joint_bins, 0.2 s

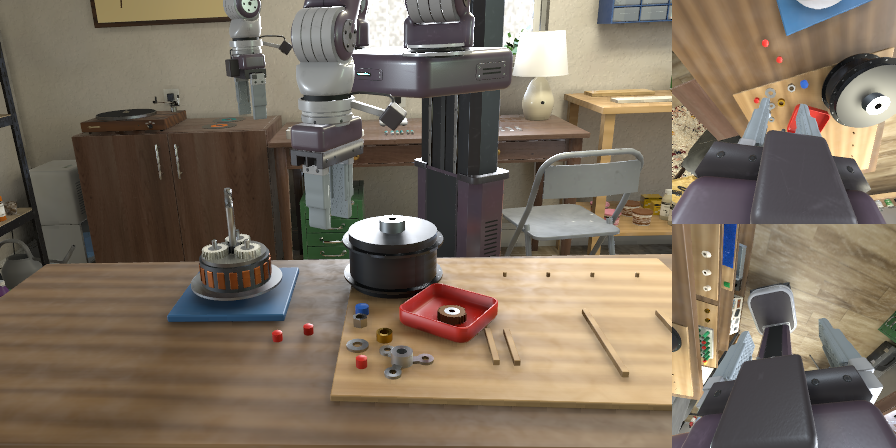R joints -9 7 35 122 0 16 9, 317 -148 247, 0 0 -100, 0 -100 0, 94. L joints 36 34 42 68 2 36 -97, 415 441 182, 0 -2 -100, -87 -50 1, 40. Torso joints 867. Base. Camera 725 1093 412, -41 -85 -32, -89 45 -4

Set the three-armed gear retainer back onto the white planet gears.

128 128 128 128 128 128 128 255 145 150 122 111 128 130 141 108 128 128 128 128
